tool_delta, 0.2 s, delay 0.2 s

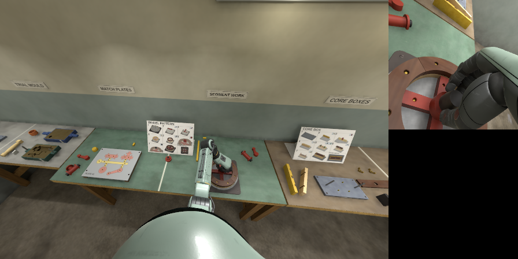R 202 852 459, 0 100 -1, 94 0 -33, 32, tips 19 30 149, 31 80 149, 8 80 150, -14 51 68. Base. Head -9 45. Camera 955, 0 71 71, 100 0 0

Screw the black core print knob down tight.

R500500500500501425504t500498499i500502500m500502500r500500501 B500500500
